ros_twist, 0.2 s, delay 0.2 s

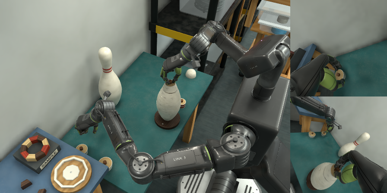R 390 -38 286, -1 0 -100, 90 43 -1, 7, tips 15 36 124, 24 57 125, 6 59 125, -10 43 56, -22 42 51. L 650 274 120, 0 0 -100, -94 -34 0, 34, tips 15 -22 124, 24 -71 125, 6 -71 125, -10 -40 66, -21 -39 59. Base. Camera 78 777 1128, 32 -59 -74, -88 -47 -1

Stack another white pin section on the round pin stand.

right_twist: {linear: {x: -0.002, y: -0.001, z: -0.006}, angular: {x: 0.00, y: 0.00, z: 0.00}}
right_gripper: {position: 0.000}
right_thumb: {thumb_x: 0.000, thumb_y: 0.000, thumb_z: 0.000}
right_index: {index_x: 0.000, index_y: 0.000, index_z: 0.000}
right_middle: {middle_x: 0.000, middle_y: 0.000, middle_z: 0.000}
right_ring: {ring_x: 0.000, ring_y: 0.000, ring_z: 0.000}
right_little: {little_x: 0.000, little_y: 0.000, little_z: 0.000}
left_twist: {linear: {x: 0.000, y: 0.000, z: 0.000}, angular: {x: 0.00, y: 0.00, z: 0.00}}
left_gripper: {position: 0.034}
left_thumb: {thumb_x: 0.000, thumb_y: 0.000, thumb_z: 0.000}
left_index: {index_x: 0.000, index_y: 0.000, index_z: 0.000}
left_middle: {middle_x: 0.000, middle_y: 0.000, middle_z: 0.000}
left_ring: {ring_x: 0.000, ring_y: 0.000, ring_z: 0.000}
left_little: {little_x: 0.000, little_y: 0.000, little_z: 0.000}
cmd_vel: {linear: {x: 0.000, y: 0.000}, angular: {z: 0.00}}
